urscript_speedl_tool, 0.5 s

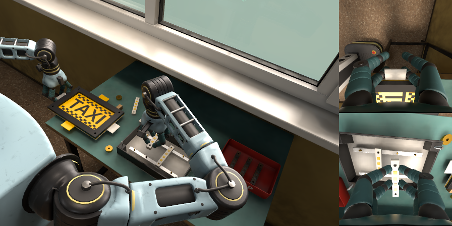R 11 644 497, 1 100 1, -88 0 47, 10, tips 19 -13 130, 19 12 130, -19 13 130, -19 -13 130. L -393 717 745, 0 100 0, 54 0 84, 25, tips 19 20 131, 19 -20 131, -19 -21 131, -19 21 131. Base. Camera 731, 7 72 69, 100 -10 0

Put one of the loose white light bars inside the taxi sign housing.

speedl(in_tool([0.006, 0.001, 0.042, 0.01, 0.01, 0.06]), a=5) # right
rq_move(255) # right
set_thumb([0.000, 0.000, 0.000]) # right
set_index([0.000, 0.000, 0.000]) # right
set_middle([0.000, 0.000, 0.000]) # right
set_ring([0.000, 0.000, 0.000]) # right
speedl(in_tool([0.000, 0.000, 0.000, 0.00, 0.00, 0.00]), a=5) # left
rq_move(198) # left
set_thumb([0.000, 0.000, 0.000]) # left
set_index([0.000, 0.000, 0.000]) # left
set_middle([0.000, 0.000, 0.000]) # left
set_ring([0.000, 0.000, 0.000]) # left
set_base([0.000, 0.000, 0.000])
